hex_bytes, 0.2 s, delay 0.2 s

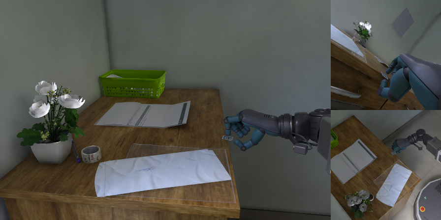R 172 336 637, -61 74 29, -67 -68 31, 6, tips 18 29 103, 18 64 104, 7 36 86, -9 31 78, -18 32 70. Camera 1082, -1 36 93, 100 2 0

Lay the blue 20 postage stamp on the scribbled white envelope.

7F781783D800800800F1D800800800800800800800800800800800800800800800
